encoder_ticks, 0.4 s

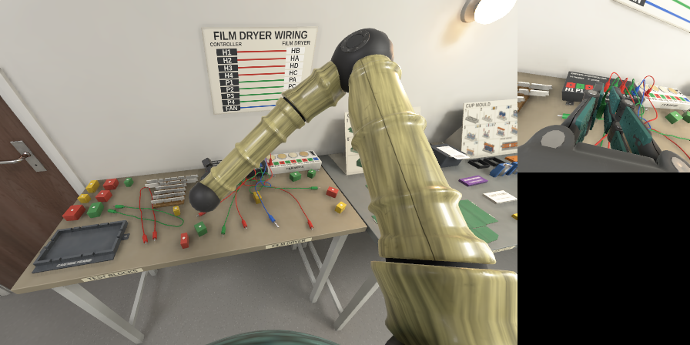R joints 122 18 46 124 39 90 135, 751 -66 144, 89 -30 -35, -33 -95 0, 13. Torso joints 599. Base. Head -17 38. Camera 133 -25 610, 75 -23 -61, -29 -96 0
3434,2254,2576,3464,2492,3068,3589,13,599,0,0,2048,1856,2479

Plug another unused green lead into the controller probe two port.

3390,2204,2493,3375,2344,3149,3643,0,599,0,0,2048,1856,2479
